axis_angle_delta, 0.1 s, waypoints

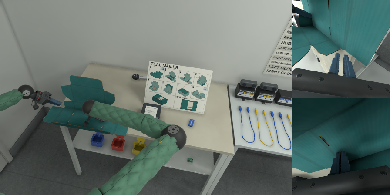R 769 -86 818, 40 -10 -91, 22 98 -1, 2. L 819 231 836, 31 -72 -62, 14 68 -72, 12. Base. Camera -77 -495 1891, 72 11 -69, 20 -98 5

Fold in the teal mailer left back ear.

right position: 0.2 -0.2 -1.8; rotation: 0.05 0.98 0.21 2.6; gripper: 0.0
left position: 1.8 -3.4 -0.2; rotation: -0.21 0.06 0.98 0.4
base: 0.0 0.0 0.0
